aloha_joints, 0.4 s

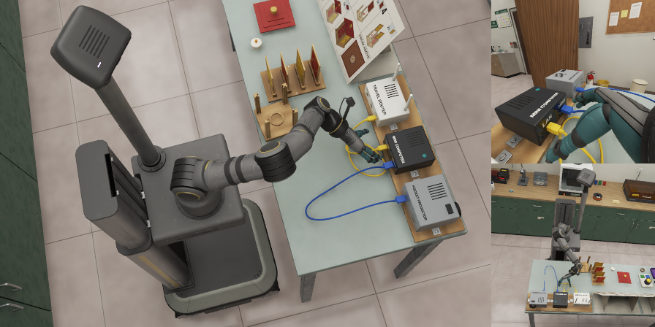R joints 21 59 51 98 64 -79 5, 609 25 80, 72 -2 -69, 3 -100 5, 81, tips 13 -10 103, 20 89 104, 5 87 105. Torso joints 584. Base. Camera 193 -569 1705, 1 37 -93, 97 -24 -8
[0.369, 1.034, 0.887, 1.712, 1.117, -1.374, 0.085, 1.00, 0.013, -0.010, 0.103, 0.020, 0.089, 0.104, 0.005, 0.087, 0.105, 0.584, 0.000, 0.000, 0.000]

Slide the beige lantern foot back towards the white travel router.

[0.384, 1.018, 0.902, 1.742, 1.129, -1.377, 0.106, 1.00, 0.013, -0.004, 0.104, 0.020, 0.085, 0.105, 0.005, 0.088, 0.105, 0.584, 0.000, 0.000, 0.000]
